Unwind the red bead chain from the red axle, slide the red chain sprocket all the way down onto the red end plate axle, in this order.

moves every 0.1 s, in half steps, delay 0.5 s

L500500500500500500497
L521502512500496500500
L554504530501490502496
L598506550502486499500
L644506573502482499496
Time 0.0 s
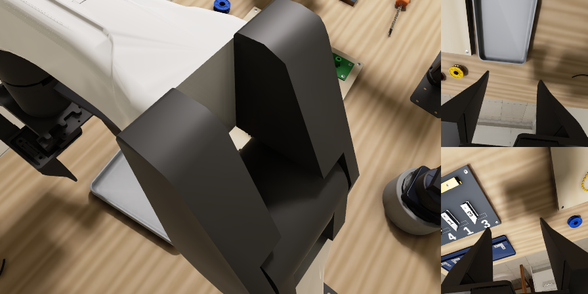C562 R564607413500600499437499422075 L472608298501600500438501422075

L672500588502480499500
L683496593502478499495
L684504591500476497500
L683516590498476494496
L683524593497476492500
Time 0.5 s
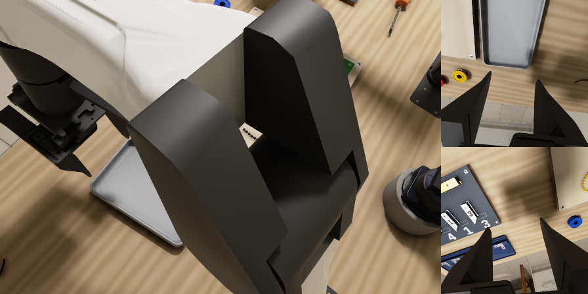C562 R564607413500600499437499422075 L480610301503600499439501421064

L682524598498478494496
L681528604500478493500
L681536601497480492496
L677540602497480492500
L673538600498482494500
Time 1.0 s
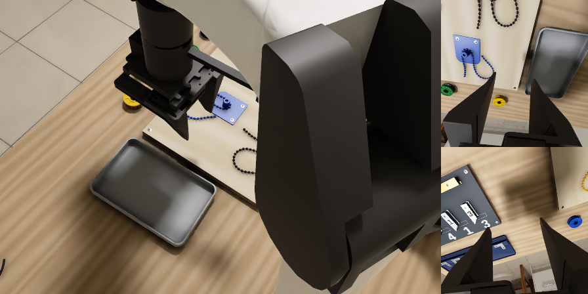C562 R564607413500600499437499422075 L510611316505600497441501419055

L657532584496484495500
L630528564495488496500
L595522543495492496500
L558514525496496498497
L529508513496498498497
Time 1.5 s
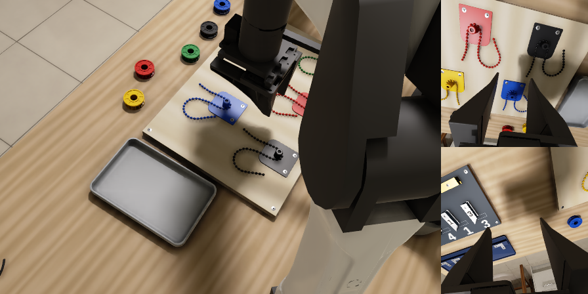C562 R564607413500600499437499422075 L540616330508600495444500417047

hold
hold
hold
hold
hold
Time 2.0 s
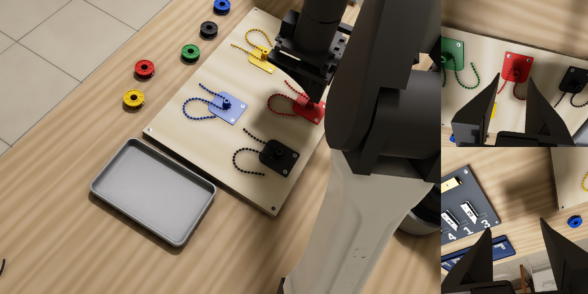C562 R564607413500600499437499422075 L557620337509599494445500417044

L470528509501508504488
L441552513504516512475
L418570520504520516500
L406586523507522520500
L420590516502516516500
L447582509500510510500
L471560501497506507500
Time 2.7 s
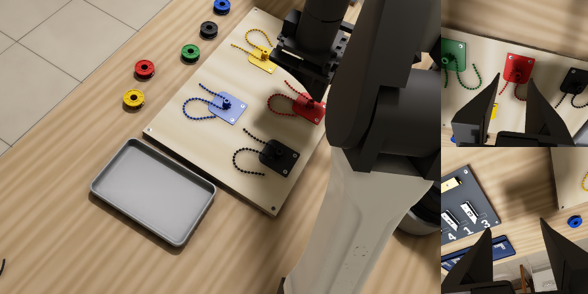C562 R564607413500600499437499422075 L557620337509599494445500417031

L486542495497502502500
hold
hold
L495522494496502501481
hold
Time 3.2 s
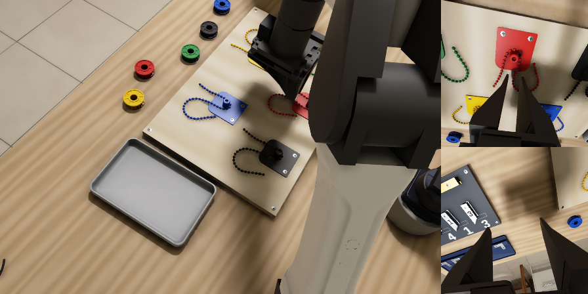C562 R564607413500600499437499422075 L546628340502600496439498420019

hold
hold
hold
hold
hold
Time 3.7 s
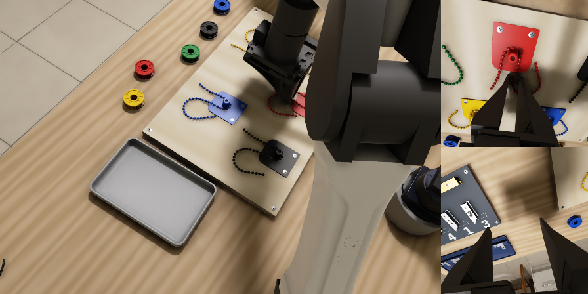C562 R564607413500600499437499422075 L545631341502600497439499421002

L474498494491500501500
L454480504490496500500
L426476517490494500500
L401476537494492499500
L388484544496490498500
L388496539493490497500
L390510532489492498500
L396520530488492497500
L406530531492492499500
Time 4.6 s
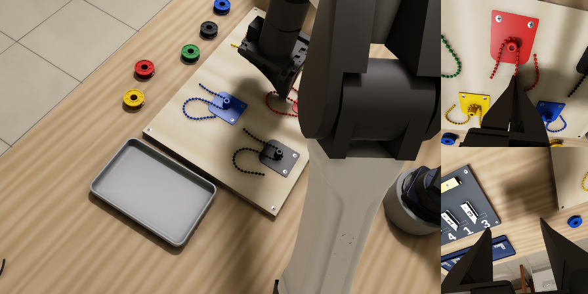C562 R564607413500600499437499422075 L539628343502600496441498419002

L417534532497492500500
L440532523499494498500
L465526513499498498513
hold
L494516499
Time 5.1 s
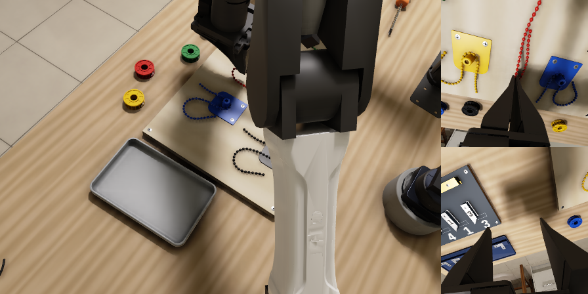C562 R564607413500600499437499422075 L520627353502600497448499415002

L497514500497502500500
hold
L499514498
hold
hold
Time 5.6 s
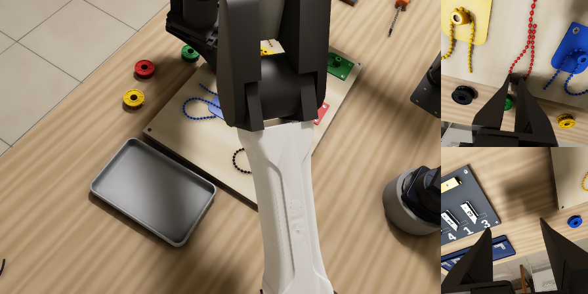C562 R564607413500600499437499422075 L513630356502600499451500413015

L490482497503504508507
L479450495509508516518
L445422488513514525500
L406402482518518532510
L369412483519520533500
L341444484518518532508
L326478485518516532500
L331504491518514532504
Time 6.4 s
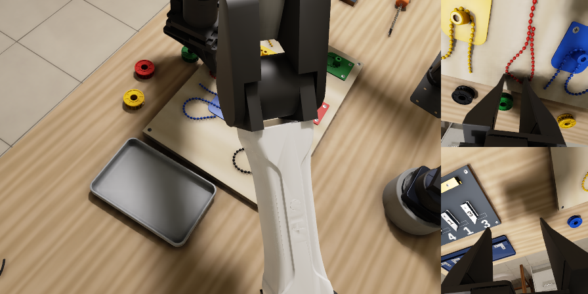C562 R564607413500600499437499422075 L512630356501600499450499413033

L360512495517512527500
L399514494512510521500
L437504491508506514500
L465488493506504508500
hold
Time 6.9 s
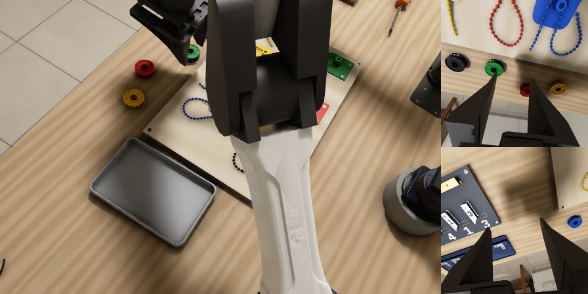C562 R564607413500600499437499422075 L494620353488599507445499417055

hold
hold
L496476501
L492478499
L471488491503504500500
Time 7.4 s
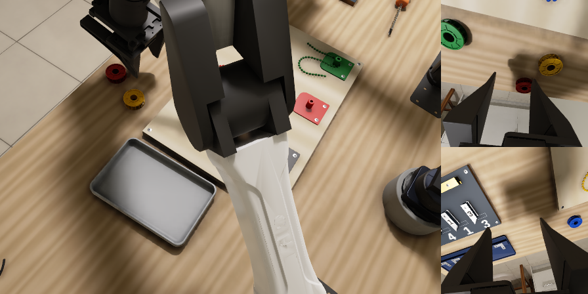C562 R564607413500600499437499422075 L480626351481598509443497418055

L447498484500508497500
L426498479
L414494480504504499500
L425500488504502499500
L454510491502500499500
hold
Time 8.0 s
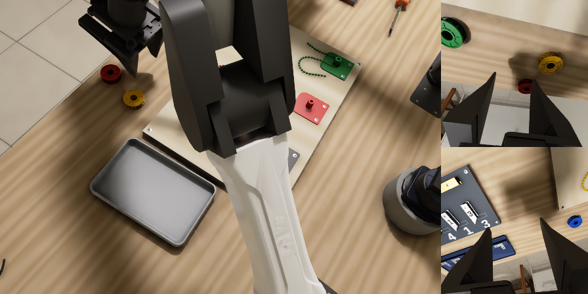C562 R564607413500600499437499422075 L478626350481598509442497419055

hold
hold
L504516499
hold
L503520500
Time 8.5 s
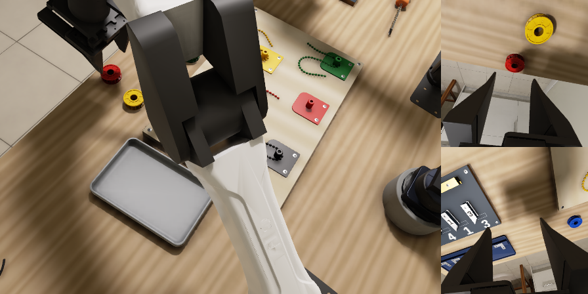C562 R564607413500600499437499422075 L466622349479597514443499418055

L494548512500504497500
L485578521502504499500
L484596522500504497500
L486606518498504497500
L493594507494502495500
L499570498493502493500
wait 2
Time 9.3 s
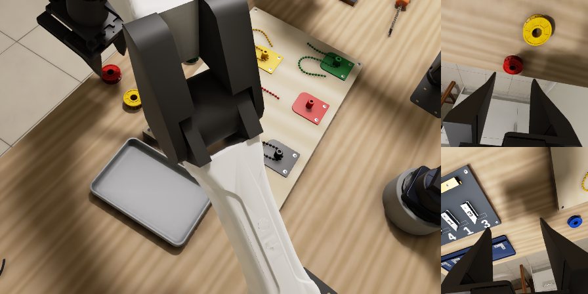C562 R564607413500600499437499422075 L465624349479597514443500418055

L500526497498502497460
L500526497498502497460
L500526497498502497460
L500526497498502497490
L500526497498502497490
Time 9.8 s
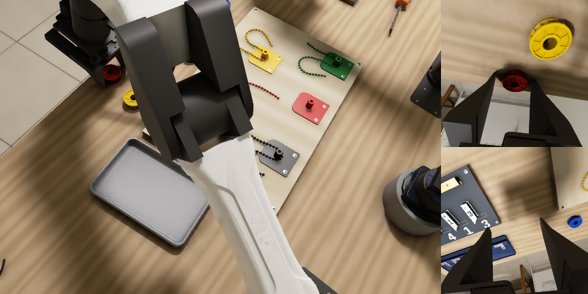C562 R564607413500600499437499422075 L464634351480597513442499418055

L500526497498502497490
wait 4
L503470498503502500500
L512416496507500503500
L543384488503498500500
L580360484500496500500
L609366500511492505500
L637394522521492512500
L669438512517492510500
L686484491508492504500
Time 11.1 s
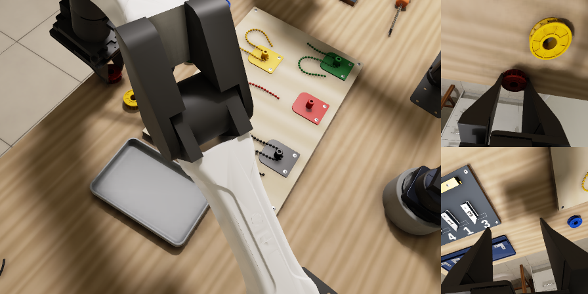C562 R564607413500600499437499422075 L464634351480597513442499419035

L684510481503490500500
L677508476
L674492475505486504500
L674478478
L672476482
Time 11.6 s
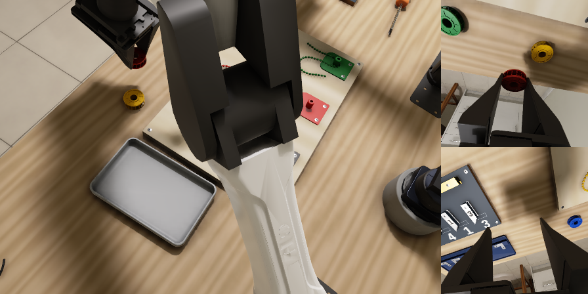C562 R564607413500600499437499422075 L484617349479596516442501419035

L674480478508486504500
L671486470505486504500
L666490467502486503500
L651496470504488502500
L628506472504490502500
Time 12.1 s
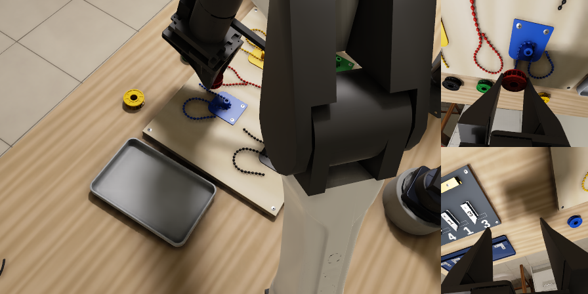C562 R564607413500600499437499422075 L516620343481597512441499419035

L591520479502494503500
L557530483502496503500
L528528487501498504500
L509522491500498503500
L501514494500498503500
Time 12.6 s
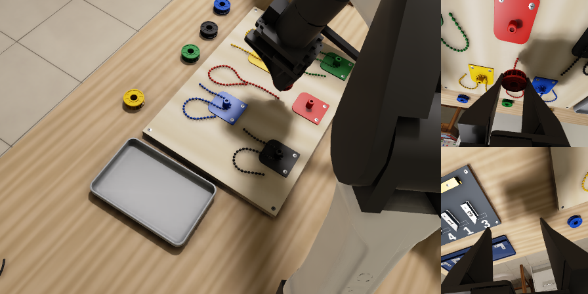C562 R564607413500600499437499422075 L542620340480597515441500419035

hold
hold
L490512507502498506500
L485518513503498510500
L485518511500498510500
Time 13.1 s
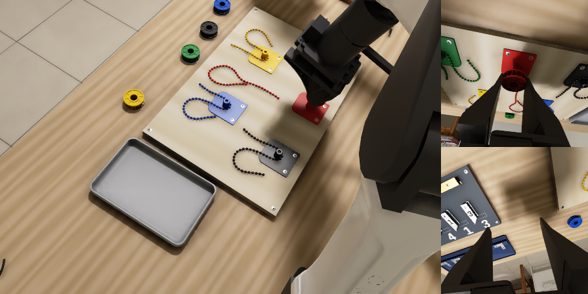C562 R564607413500600499437499422075 L555623336480597513441499419035

L490520507497500507500
L494520502
hold
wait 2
L498516501497500502500
L499522498494500502500
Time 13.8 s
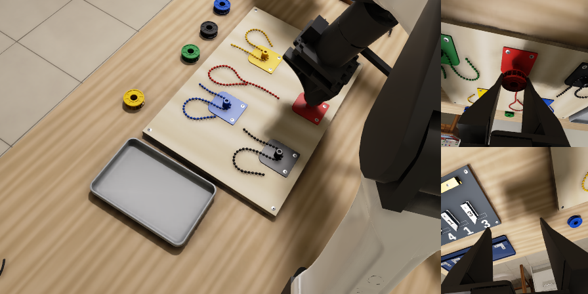C562 R564607413500600499437499422075 L554624337477596514442498419035

L498526497
L499528498
L502524506502500496500
L504524512507500490500
L501538504503498490500
L496554495496498495500
L495546494495498496500
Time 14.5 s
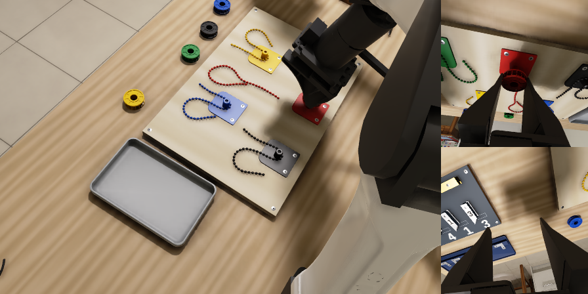C562 R564607413500600499437499422075 L554626337477597512442496419035

L497536492
hold
hold
L498514497497498500516
L498502501500500500500
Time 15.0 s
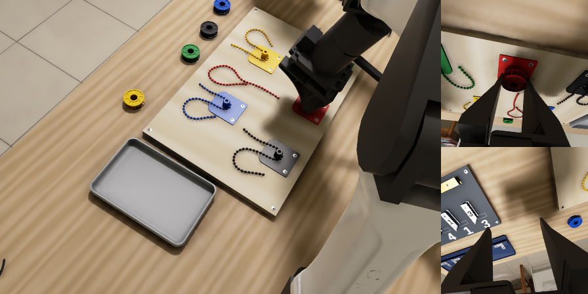C562 R564607413500600499437499422075 L554629337479597512442498418035

L497500500
L491494491495500504505
L489470485
L485440479492500506500
L482412478492502506500
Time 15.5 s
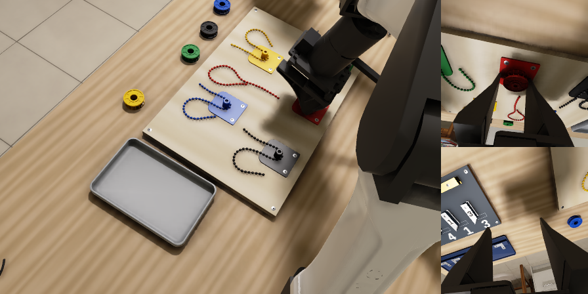C562 R564607413500600499437499422075 L554630338481597514442500418051

L482386488
L482380506504502502500
L482386513508500501500
L483412510
L484440504506500501500
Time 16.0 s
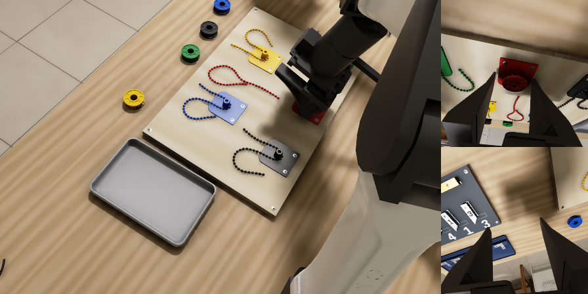C562 R564607413500600499437499422075 L554628336480597510442497418056

hold
hold
hold
L493478500
hold
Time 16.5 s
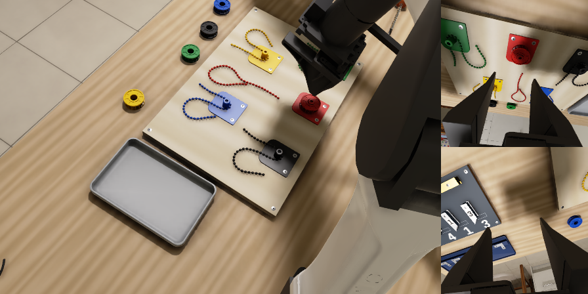C562 R564607413500600499437499422075 L553613339480597514443500418056

hold
hold
hold
hold
hold
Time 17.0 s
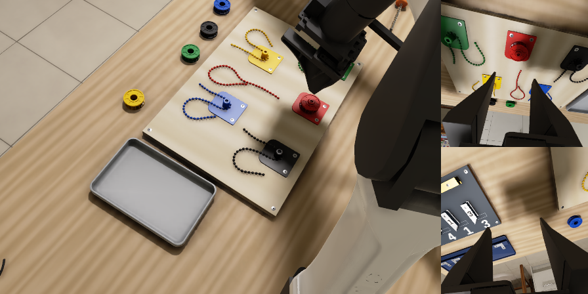C562 R564607413500600499437499422075 L552613338480597512442498418056

hold
hold
hold
hold
hold
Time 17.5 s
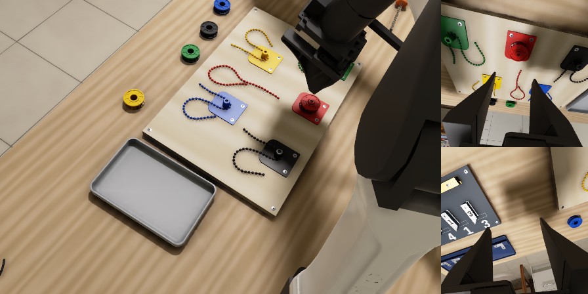C562 R564607413500600499437499422075 L552613338480597512442498418056

done
